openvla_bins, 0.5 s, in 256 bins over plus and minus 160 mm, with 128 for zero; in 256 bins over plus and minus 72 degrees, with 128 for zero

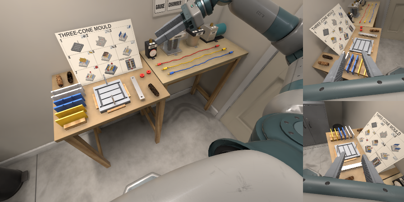R 30 -261 529, -82 35 45, -1 -80 61, 50. L -483 -68 382, 52 -16 84, 77 51 -38, 50. Base. Head -25 53. Camera 592, 0 -60 -80

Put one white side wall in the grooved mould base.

127 128 128 128 128 128 100 127 128 128 128 128 128 100 114 99 129 128 128
